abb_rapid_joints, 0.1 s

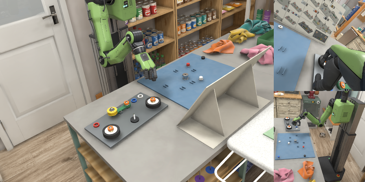R joints 14 12 120 -98 19, 507 -236 99, -1 0 -100, 95 -31 0, 19, tips 17 23 107, 17 71 108, 7 43 74, -10 40 66. Torso joints 697. Base. Camera 1329 -1000 760, -65 53 -54, 68 72 -12
MoveAbsJ [13.6,11.9,119.7,-98.4,19.0], vmax, fine, tool0;
g_MoveTo 19.0;
Set_thumb [16.7,23.1,106.8];
Set_index [16.9,70.7,107.9];
Set_middle [6.6,43.5,74.0];
Set_ring [-9.8,40.2,66.0];
Set_torso [697.0];
Set_base [0.0,0.0,0.0];

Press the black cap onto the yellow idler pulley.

MoveAbsJ [14.2,5.8,119.7,-97.9,9.7], vmax, fine, tool0;
g_MoveTo 19.2;
Set_thumb [16.7,23.2,106.8];
Set_index [17.7,70.4,107.7];
Set_middle [6.6,43.5,74.2];
Set_ring [-9.8,40.2,65.3];
